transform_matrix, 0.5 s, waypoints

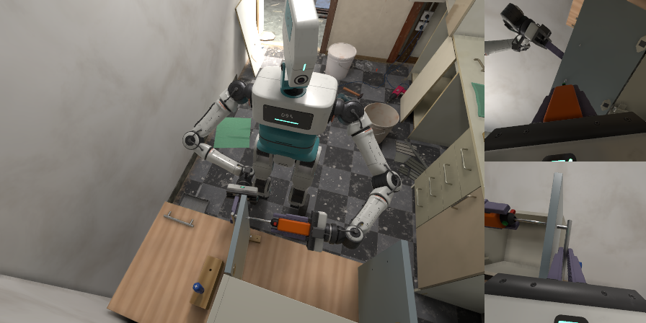R 568 -88 259, 95 14 27, 15 -99 0, 11. L 558 66 328, 12 -99 1, 86 10 -50, 42. Base. Camera 877 104 1187, -51 -23 -83, -32 94 -6
right matrix: -0.265 0.146 0.953 0.568 -0.038 -0.989 0.141 -0.088 0.963 0.002 0.268 0.259; gripper: 0.011
left matrix: -0.497 0.860 0.117 0.558 -0.068 0.095 -0.993 0.066 -0.865 -0.502 0.011 0.328; gripper: 0.042
base: 0.000 0.000 0.000

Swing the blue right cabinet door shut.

right matrix: -0.243 0.226 0.943 0.561 -0.051 -0.974 0.221 -0.066 0.969 0.006 0.249 0.258; gripper: 0.000
left matrix: -0.498 0.862 0.092 0.553 -0.056 0.074 -0.996 0.048 -0.865 -0.501 0.011 0.326; gripper: 0.032
